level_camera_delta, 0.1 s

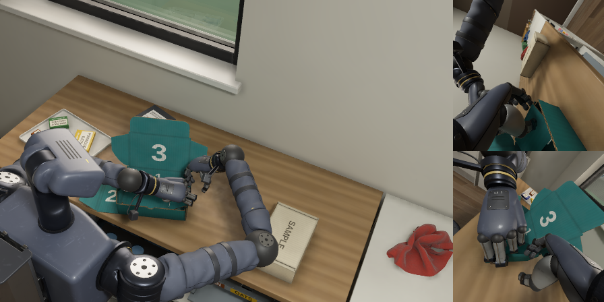R 9 1276 1133, -2 100 1, -81 -2 58, 37, tips 14 21 124, 23 73 125, 6 73 125, -10 40 66, -21 39 59. L -33 1304 1087, 32 83 45, -94 24 23, 24, tips 14 -27 124, 24 -67 125, 6 -67 125, -10 -40 66, -22 -39 60. Base. Camera 2160, 6 70 71, 100 -8 0

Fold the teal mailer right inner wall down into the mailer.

R485500505502478503502t500500500i500501500m500501500r500500500l500500500 L500500500500500500499t500501501i500502500m500501499r500500500l500500500
